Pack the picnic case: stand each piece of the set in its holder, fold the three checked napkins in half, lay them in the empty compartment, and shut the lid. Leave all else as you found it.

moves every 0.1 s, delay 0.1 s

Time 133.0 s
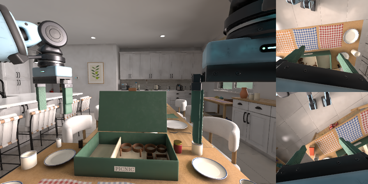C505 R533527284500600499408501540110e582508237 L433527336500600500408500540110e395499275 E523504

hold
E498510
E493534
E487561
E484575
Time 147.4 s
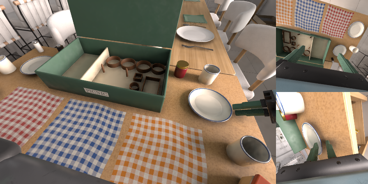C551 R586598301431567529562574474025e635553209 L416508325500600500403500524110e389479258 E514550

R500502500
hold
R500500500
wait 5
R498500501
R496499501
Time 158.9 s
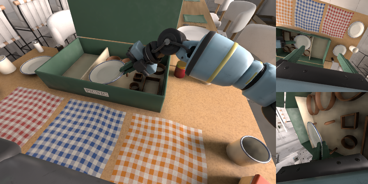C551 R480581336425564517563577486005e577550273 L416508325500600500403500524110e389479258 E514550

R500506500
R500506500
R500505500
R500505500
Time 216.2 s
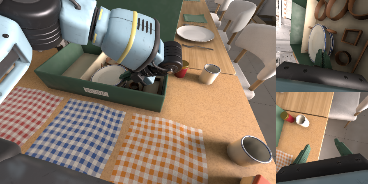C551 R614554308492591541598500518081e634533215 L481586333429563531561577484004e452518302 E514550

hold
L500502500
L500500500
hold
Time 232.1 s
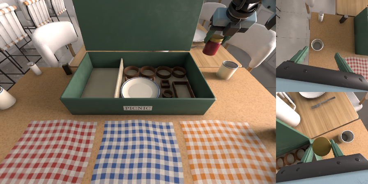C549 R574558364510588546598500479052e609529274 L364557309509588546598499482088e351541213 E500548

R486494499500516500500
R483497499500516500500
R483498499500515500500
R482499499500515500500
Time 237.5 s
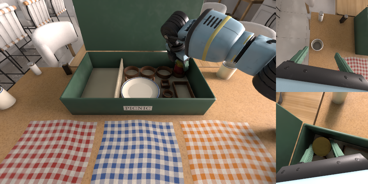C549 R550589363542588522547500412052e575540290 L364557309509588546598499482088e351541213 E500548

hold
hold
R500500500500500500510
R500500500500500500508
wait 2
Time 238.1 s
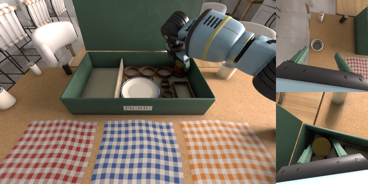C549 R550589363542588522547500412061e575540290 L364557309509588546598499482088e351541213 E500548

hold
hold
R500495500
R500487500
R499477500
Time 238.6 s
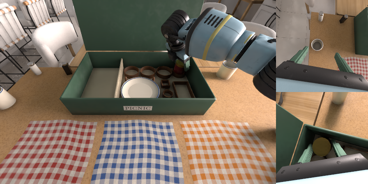C549 R550587363542588522547500412060e575540290 L364557309509588546598499482088e351541213 E500548

R498468499
R500465499
R503467500
R504477500
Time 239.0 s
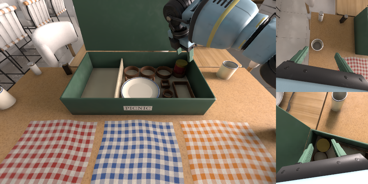C549 R551572363542588522547500412060e574532290 L364557309509588546598499482088e351541213 E500548

R502489500
R501498500
hold
hold
R513497500500498500505
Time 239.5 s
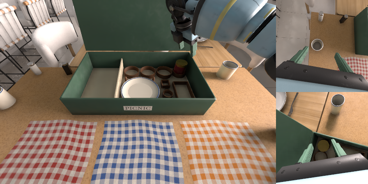C549 R551569363542588522547500412060e574530289 L364557309509588546598499482088e351541213 E500548

R526494499500495500509
R534495499500494500500
R537498499500493500504
R537499499500493500500
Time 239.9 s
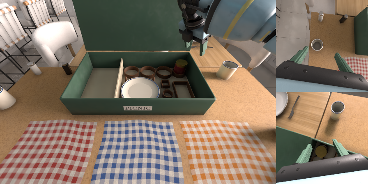C549 R560567363540588525552500415069e583530287 L364557309509588546598499482088e350541213 E500548

R537499499500494499504
R537499499500494499500
R537500499500494500503
R538499499500494500500
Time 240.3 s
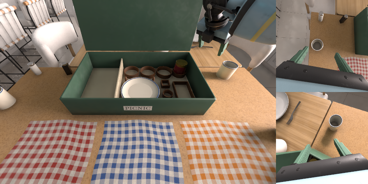C549 R577567362538588529561500420077e597530282 L364557309509588546598499482088e351541213 E500548

R537499499500494500504
R537499499501494500500
R535501499501494499500
R531509500500495499500
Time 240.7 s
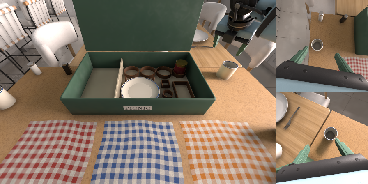C549 R594567362535588533568500426084e608531276 L364557309509588546598499482088e351541213 E500548

R525517500500497500500
R517524500
R512526500e507507495
R508521500e504506498
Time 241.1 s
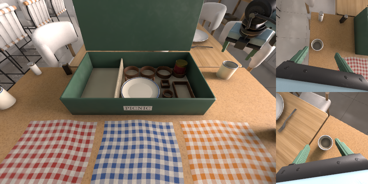C549 R605573362534588534572500430084e614535271 L364557309509588546598499482088e351541213 E500548

R505514500e503506498
R502508500
hold
hold
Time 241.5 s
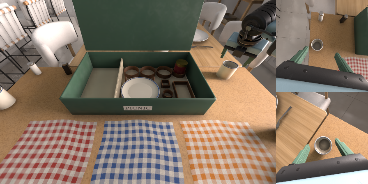C549 R607580362534588534571500430084e615537270 L364557309509588546598499482088e351541213 E500548

hold
R500506500
R500511500
R501514501
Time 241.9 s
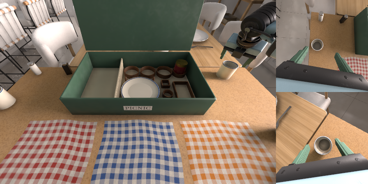C549 R607582362534588534571500430084e615538270 L364557309509588546598499482088e351541213 E500548

R500514501
R500513500
R500512500
R500509500
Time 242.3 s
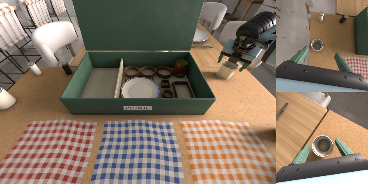C549 R608588362534588534571500430084e616540270 L364557309509588546598499482088e351541213 E500548

R500506500
R500503500
hold
hold
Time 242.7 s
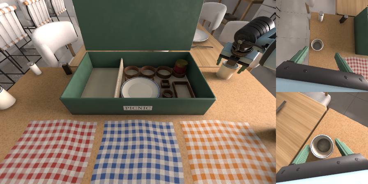C549 R608590362534588534571500430084e616541270 L364557309509588546598499482088e351541213 E500548

R500500500500500500460
R500500500500500500460
R500500500500500500460
R500500500500500500460
R500500500500500500490
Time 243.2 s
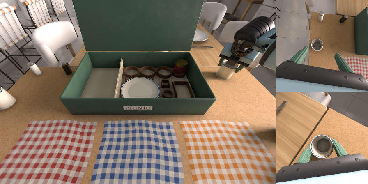C549 R608590362534588534571500430065e616541270 L364557309509588546598499482088e351541213 E500548

R500500500500500500490
R500500500500500500490
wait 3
R500491500
R500480500
R500470500
R499465500
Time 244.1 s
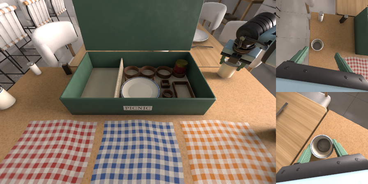C549 R608586362534588535571500430065e616540270 L364557309509588546598499482088e350541213 E500548

R499462500
R499462499
R498464499
R494468500e493483503
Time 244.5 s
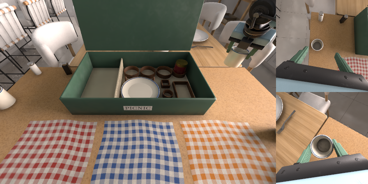C549 R607570362534588535571500430065e614534271 L364557309509588546598499482088e351541213 E500548

R488474500
R481480500
R474488500500499500500
R468493501
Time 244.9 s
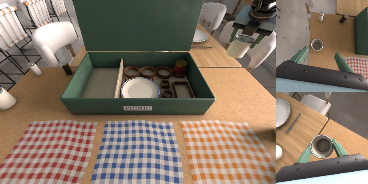C549 R602559362534588534571500430065e611528273 L364558309509588546598499482088e350541213 E500548

R465497500
R462499500
R462500500
R461500500499499500500
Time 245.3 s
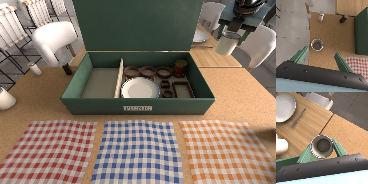C549 R585557362534587535572500431065e602527278 L364558309509588546598499482088e351541213 E500548

R462500500
R462500501500499500500
R462500500
R462500500e476494509
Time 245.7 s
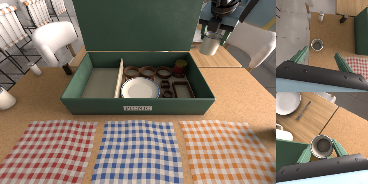C549 R570557362533588535573500431065e595526282 L364558309509588546598499482088e351541213 E500548

R462500500
R462499500500499500500
R461500500
R462500501
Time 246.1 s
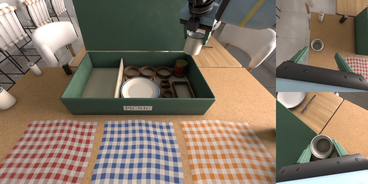C549 R553556362533588535573500432065e584524286 L364557309509588546598499482088e351541213 E500548

R463501501
R465503500500499500500
R471510500
R480517501
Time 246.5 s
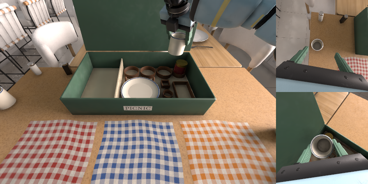C549 R536557362533588535574499432065e571524289 L364557309509588546598499482088e351541213 E500548

R491527502
R497533502
R500534502
R501529501
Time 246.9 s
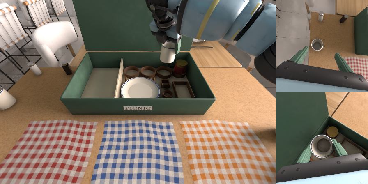C549 R531568363533588535574499433065e568529290 L364557309509588546598499482088e351541213 E500548

R501523501
R501515501
R500507500
R500502500
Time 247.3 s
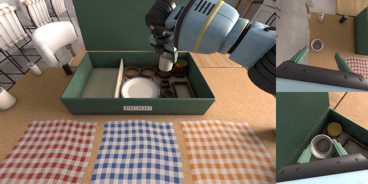C549 R531579363533588535574500433065e569535291 L364557309509588546598499482088e351541213 E500548

hold
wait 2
R500501500
R500503500
R500504500
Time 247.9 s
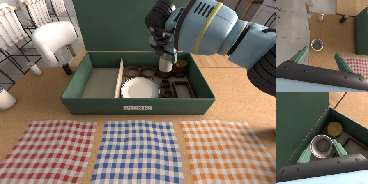C549 R531580363533588535574500433065e569535291 L364557309509588546598499482088e351541213 E500548

R500504500
R500505500
R500505500
R500504500
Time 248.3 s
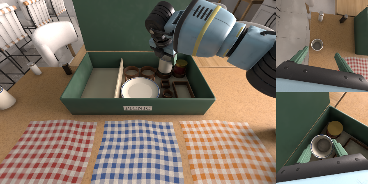C549 R531582364533588535574500433065e569536291 L364557309509588546598499482088e351541213 E500548

R500503500
R500503500
R500503500
R500503500
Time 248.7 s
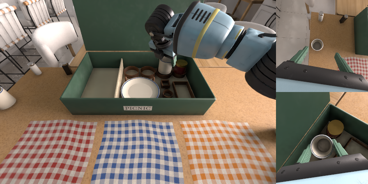C549 R531583364533588535574500433065e569537291 L364557309509588546598499482088e351541213 E500548

R500503500
R500503500
R500503500
R500503500
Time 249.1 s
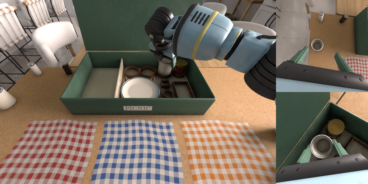C549 R531585364533588535574500433065e569538291 L364557309509588546598499482088e351541213 E500548

R500503500
R500503500
R500503500
R500503500
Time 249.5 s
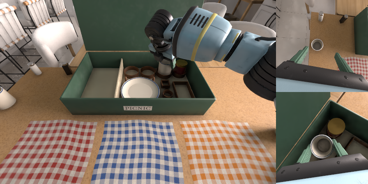C549 R531586364533588535574500433065e569539291 L364557309509588546598499482088e351541213 E500548

R500504500
R500504500
R500503500
R500503500
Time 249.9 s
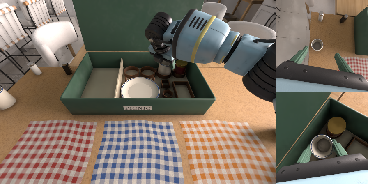C549 R531588364533588535574500433065e570539291 L364557309509588546598499482088e351541213 E500548

R500503500
R500500500
hold
hold
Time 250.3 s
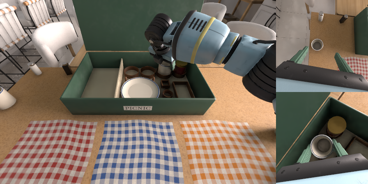C549 R531588364533587536574500433065e570540291 L364557309509588546598499482088e351541213 E500548

hold
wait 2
R500500500500500500510
R500500500500500500507
hold
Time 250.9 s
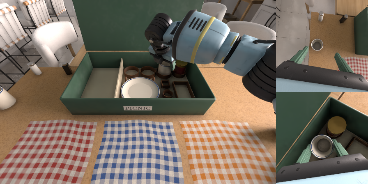C549 R531588364533588536574500433074e570540291 L364557309509588546598499482088e351541213 E500548

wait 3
R500499500
R500491500
R500481499
R499469498
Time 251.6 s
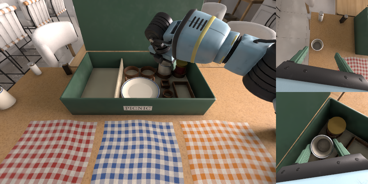C549 R531587364533588535574500433072e570539291 L364557309509588546598499482088e351541213 E500548

R500461497
R500470498
hold
R500500500
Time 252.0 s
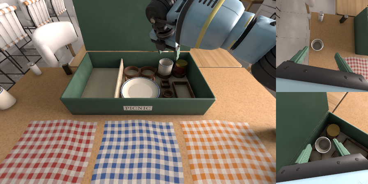C549 R531573363532588536574500433072e569532290 L364557309509588546598499482088e351541213 E500548

hold
R500499500500500500503
R505490496
R512480492500499500500
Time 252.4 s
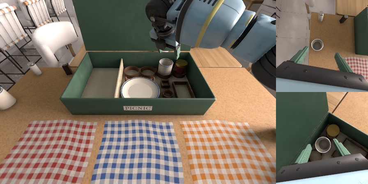C549 R531573363533588535574500433075e569532290 L364557309509588546598499482088e351541213 E500548

R522481486500498500500
R531490481500497500500
R536497478500496500500
R538500477500496500500
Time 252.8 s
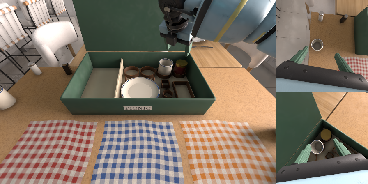C549 R540566357532587537576500435075e581529288 L364558309509588546598499482088e351541213 E500548

R538500476500497500500
R537500476499497500503
R538500476499496500500
R538500477500496500500
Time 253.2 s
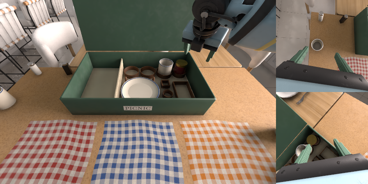C549 R557565346529587539580500439076e602530279 L364557309510588546598499482088e351541213 E500548

R538500477500496500500e536501472
R538500476499496500500e535501469
R537500476499497500500e534502467
R536501475500497500500e531504466
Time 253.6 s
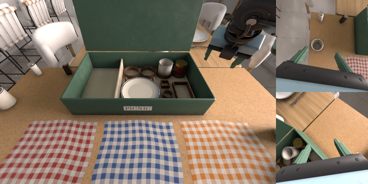C549 R574565336527587541583500445078e619532266 L364558309509588546598499482088e351541213 E500548

R535500474500496500503e529506464
R534501472500496500500
R533502470500496500500
R531502469500496500500
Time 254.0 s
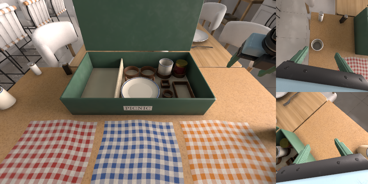C549 R590565324524587542586500450081e632534250 L364557309509588546598499482088e351541213 E500548

R529503468499496500500
R528504466499496499500
R527504464500496500500
R527504464500496500503
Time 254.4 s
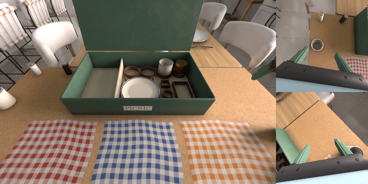C549 R603566310522587544590500455081e640538230 L364557309509588546598499482088e351541213 E500548

R526504465499496500500
R526504465500496500500
R526505466500496500500
R524507467500496500500e496513451
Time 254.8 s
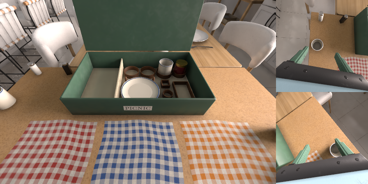C549 R614568294519587545592500461084e643542206 L364557309510588546598499482088e351541213 E500548

R517516477500497500500
R508525490
R503526497
R500519499
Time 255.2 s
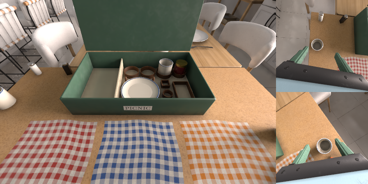C549 R622575284517587546594500465084e641546189 L364557309509588546598499482088e351541213 E500548

R500510500
R500504500
hold
R500500500
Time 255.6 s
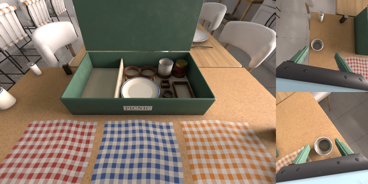C549 R622580283517587546594500465084e641546187 L364557309509588546598499482088e351541213 E500548

hold
R500504500
R500510499
R500514499
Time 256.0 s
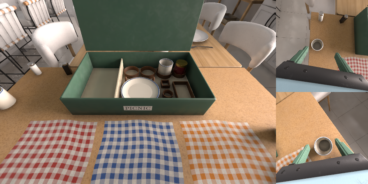C549 R622582283517587546594500465084e641546187 L364557309509588546598499482088e351541213 E500548

R500514499e499503498
R500513499
R499512500
R500509500
